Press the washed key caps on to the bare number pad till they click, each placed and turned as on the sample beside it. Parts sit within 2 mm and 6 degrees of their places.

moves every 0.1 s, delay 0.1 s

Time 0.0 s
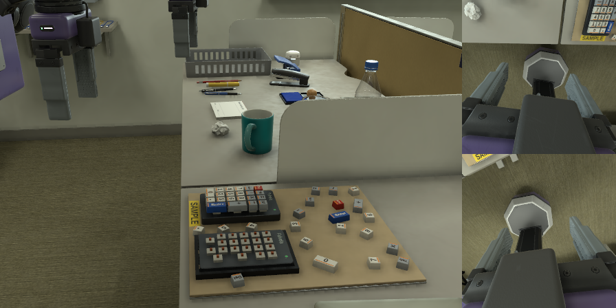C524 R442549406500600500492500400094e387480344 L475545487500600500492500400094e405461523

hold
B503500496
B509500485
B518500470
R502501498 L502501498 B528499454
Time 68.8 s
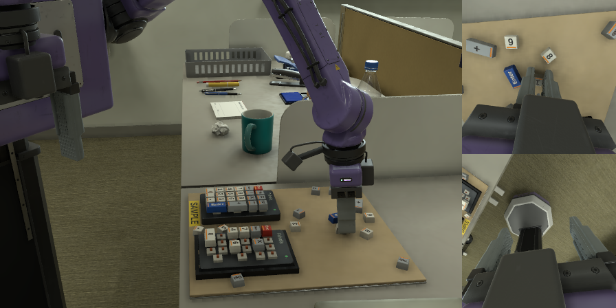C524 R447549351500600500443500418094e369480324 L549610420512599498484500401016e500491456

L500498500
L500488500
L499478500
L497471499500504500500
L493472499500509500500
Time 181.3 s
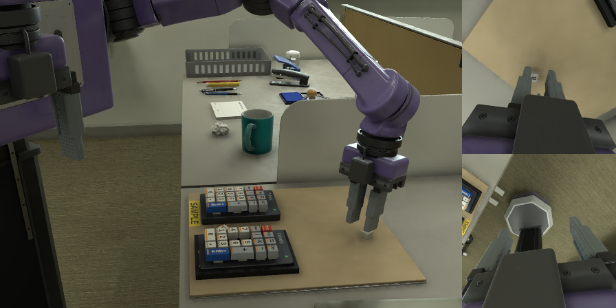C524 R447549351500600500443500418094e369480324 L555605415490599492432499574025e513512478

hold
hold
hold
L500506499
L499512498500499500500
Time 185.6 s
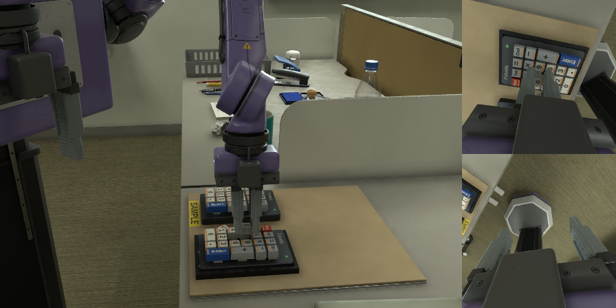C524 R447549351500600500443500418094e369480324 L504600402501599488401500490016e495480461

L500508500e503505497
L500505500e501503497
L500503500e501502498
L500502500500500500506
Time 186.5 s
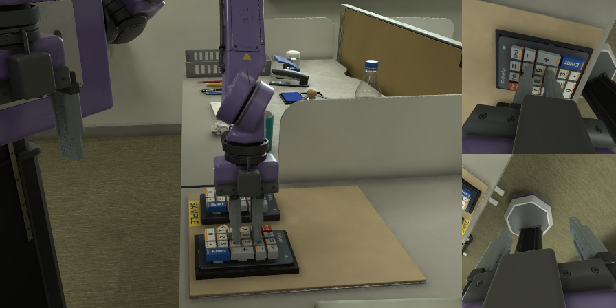C524 R447549351500600500443500418094e369480324 L504603402501599488401500490022e496482460

L500498504512500501500
L499498504512500501500
hold
hold
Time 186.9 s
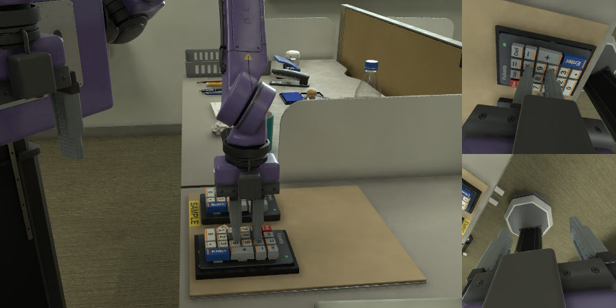C524 R447549351500600500443500418094e369480324 L504603403500600499401500490022e495483456

hold
hold
L500500500500500500485
hold
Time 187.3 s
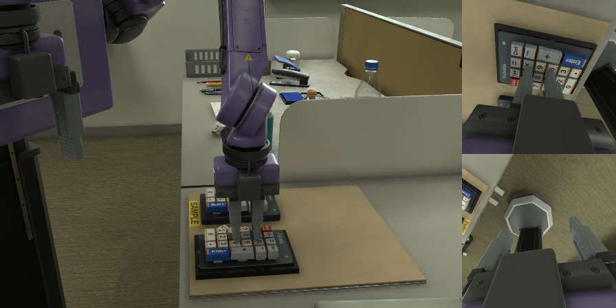C524 R447549352500600500443500418094e369480324 L504603404500600500401500490021e495483456

hold
hold
L500501500
L500503500
L500506500
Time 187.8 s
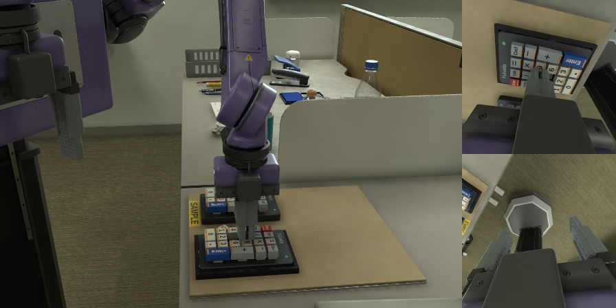C524 R447549351500600500443500418094e369480324 L504603403500600500401500490004e495483456

L500507500
L500507500
L500510500
hold
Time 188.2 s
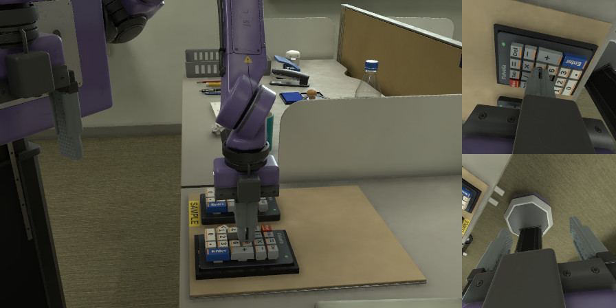C524 R447549352500600500443500418094e369480324 L504604403501600500401501490004e495484455

L500510500
hold
hold
L500501501
L498493503
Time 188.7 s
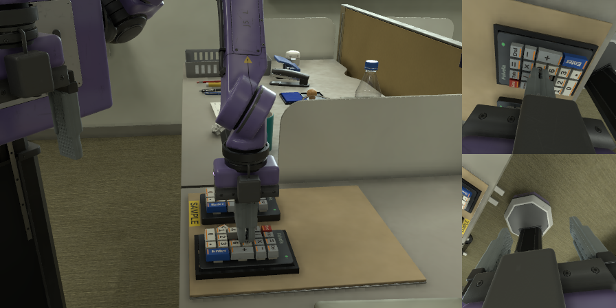C524 R447549352500600500443500418094e369480324 L504604403501600500401501490004e495484456

L491491516
L481490531500500500526
L473496544e489478519
L472501546
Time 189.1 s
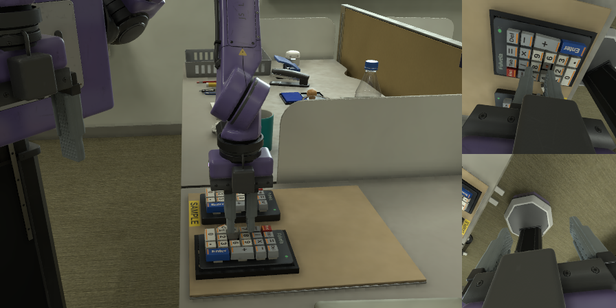C524 R447549351500600500443500418094e369480324 L499601411500600500400500490030e492478460

L480504533
hold
L497501506
hold
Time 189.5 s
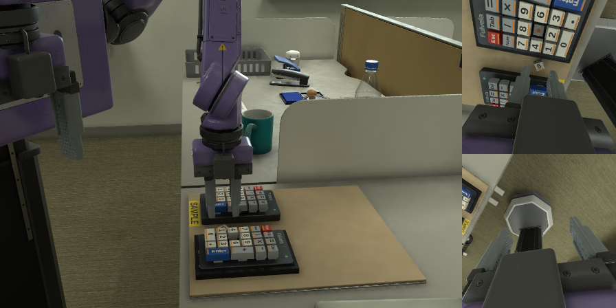C524 R447549351500600500443500418094e369480324 L494602420500600500401500490030e490475462

hold
L500500500
hold
hold
L500502500
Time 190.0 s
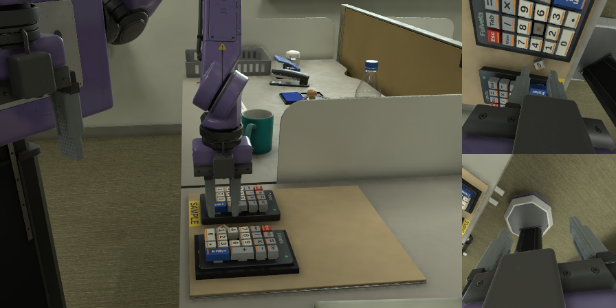C524 R447549351500600500443500418094e369480324 L494602420500600500401500490030e490475462

L500504500
L500506500
L500507500
L500507500
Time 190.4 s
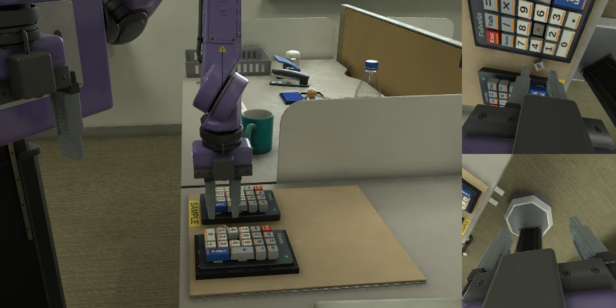C524 R447549351500600500443500418094e369480324 L494603420500600500400500490030e491476461

L500507500
L500507500
L500508500
L500508501
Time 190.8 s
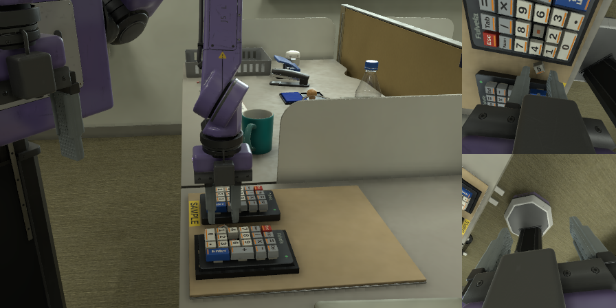C524 R447549351500600500443500418094e369480324 L494606420500600500400500490030e491477459

L500508500
L500507500
L500507500
L500507500
